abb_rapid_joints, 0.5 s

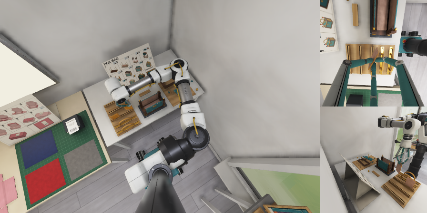R joints 86 28 -93 118 83 -88 -62, 484 -2 195, 2 -1 -100, -88 47 -3, 4, tips 0 -7 200, 8 5 199, -7 5 200. Torso joints 448. Base. Camera 29 -33 1141, 31 -18 -93, -50 -87 0
MoveAbsJ [86.4,27.6,-93.1,117.7,83.0,-88.0,-61.5], vmax, fine, tool0;
g_MoveTo 4.1;
Set_thumb [0.0,-7.3,200.1];
Set_index [7.8,4.9,199.5];
Set_middle [-7.4,4.9,200.0];
Set_torso [448.0];
Set_base [0.0,0.0,0.0];

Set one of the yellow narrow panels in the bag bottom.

MoveAbsJ [88.1,33.3,-89.7,122.2,87.7,-91.2,-39.6], vmax, fine, tool0;
g_MoveTo 0.0;
Set_thumb [0.0,4.0,196.3];
Set_index [4.8,-2.5,197.5];
Set_middle [-3.5,-3.4,197.7];
Set_base [-0.2,0.1,0.0];
